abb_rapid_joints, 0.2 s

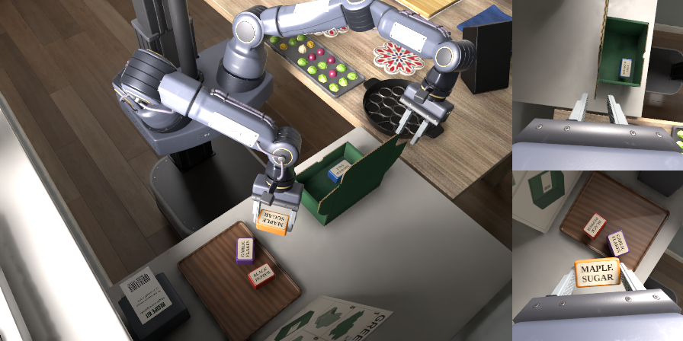R joints -7 47 16 77 -53 69 96, 586 -141 115, 18 -25 -95, -81 -59 0, 75. L joints 23 58 60 39 -49 97 -77, 635 259 200, 2 -32 -95, -100 -5 -1, 35. Torso joints 431. Base. Camera 957 -467 1034, -46 34 -82, 61 79 -1
T_ROB_R: MoveAbsJ [-7.2,47.4,16.0,77.1,-52.8,68.6,96.2], vmax, fine, tool0;
T_ROB_R: g_MoveTo 74.5;
T_ROB_L: MoveAbsJ [23.0,57.9,59.8,39.3,-49.3,97.0,-77.2], vmax, fine, tool0;
T_ROB_L: g_MoveTo 35.5;
Set_torso [430.8];
Set_base [0.0,0.0,0.0];

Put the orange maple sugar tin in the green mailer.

T_ROB_R: MoveAbsJ [-10.8,48.0,17.6,79.3,-53.9,66.6,93.3], vmax, fine, tool0;
T_ROB_R: g_MoveTo 59.5;
